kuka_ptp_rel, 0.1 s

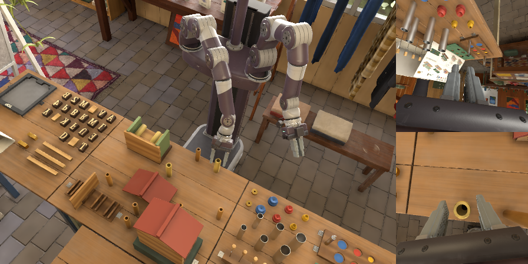R joints -52 59 37 49 120 -20 90, 457 218 93, 48 14 -87, 29 -96 1, 52. L joints 49 8 46 112 0 -36 -1, 347 525 282, 50 58 -65, -76 65 1, 14. Torso joints 835. Base. Camera 1216 467 1352, -54 -27 -80, -51 86 6

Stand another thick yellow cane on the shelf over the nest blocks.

R: PTP_REL {A1 -0.06, A2 -0.68, A3 1.61, A4 -0.93, A5 -1.65, A6 0.08, A7 1.73}
R: GRIP(19.1)
